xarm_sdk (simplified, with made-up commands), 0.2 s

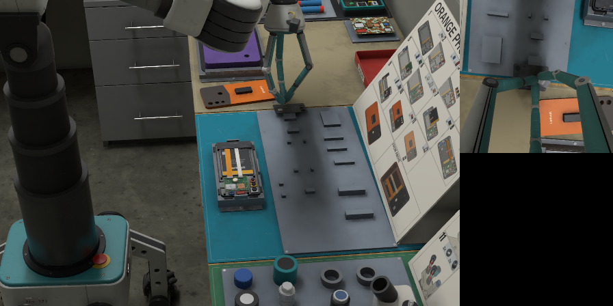R 521 31 30, 1 -31 -95, -93 35 -13, 3, tips 0 -3 198, 11 3 199, -10 4 200. Base. Camera 343 -1325 958, 3 78 -62, 100 -5 0
arm.set_servo_cartesian([521.3, 30.7, 29.9, -172.4, -16.6, -112.9])
arm.set_gripper_position(16)
arm.move_thumb(0.0, -2.5, 197.7)
arm.move_index(10.5, 3.1, 199.5)
arm.move_middle(-9.9, 3.5, 199.8)
base.move(0.0, 0.0, 0.0)

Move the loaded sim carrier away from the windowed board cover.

arm.set_servo_cartesian([517.4, -0.1, 47.3, -173.5, -14.3, -112.6])
arm.set_gripper_position(0)
arm.move_thumb(0.0, 0.5, 196.6)
arm.move_index(0.2, 0.1, 196.0)
arm.move_middle(1.1, -0.3, 196.1)
